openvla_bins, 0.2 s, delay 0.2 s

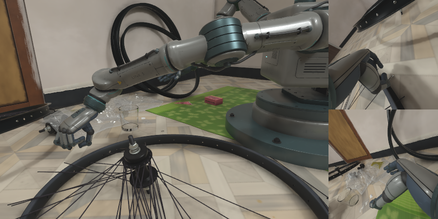R 16 -164 1041, -57 67 -47, -75 -18 64, 93, tips 15 -10 122, 21 103 119, 4 105 123, -13 105 119, -28 102 98. L -261 121 611, 0 97 25, 82 -15 56, 2, tips 17 -32 104, 18 -63 104, 6 -36 86, -9 -32 78, -19 -32 70. Camera 344, -2 -95 -31

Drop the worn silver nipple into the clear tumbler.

128 128 128 128 128 128 255 128 128 128 128 128 128 128 128 128 128 128 128 128 128 128 128 140 133 128 139 131 6 128 128 128 128 128 128 128 128 128 128 128 128 128 128 128
